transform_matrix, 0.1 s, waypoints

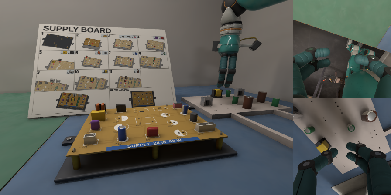R 583 -363 80, 0 1 -100, -86 51 0, 17, tips 0 -17 146, 12 16 146, -12 17 147. L 272 326 202, 0 1 -100, 28 -96 -1, 43, tips 0 31 130, 12 -29 130, -12 -29 131. Base. Head -11 15. Camera 186 -18 149, 95 -19 -26, -19 -98 0
right matrix: -0.512 -0.859 0.003 0.583 -0.859 0.512 0.010 -0.363 -0.010 0.003 -1.000 0.080; gripper: 0.017; thumb: 0.000 -0.017 0.146; index: 0.012 0.016 0.146; middle: -0.012 0.017 0.147
left matrix: 0.961 0.275 0.000 0.272 0.275 -0.961 0.006 0.326 0.002 -0.006 -1.000 0.202; gripper: 0.043; thumb: 0.000 0.031 0.130; index: 0.012 -0.029 0.130; middle: -0.012 -0.029 0.131
base: 0.000 0.000 0.000
head: -0.196 0.264

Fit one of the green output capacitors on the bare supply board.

right matrix: -0.526 -0.850 0.004 0.600 -0.850 0.526 -0.001 -0.390 -0.001 -0.004 -1.000 0.079
left matrix: 0.961 0.276 0.004 0.272 0.276 -0.961 -0.005 0.326 0.003 0.006 -1.000 0.203; gripper: 0.042
head: -0.199 0.265
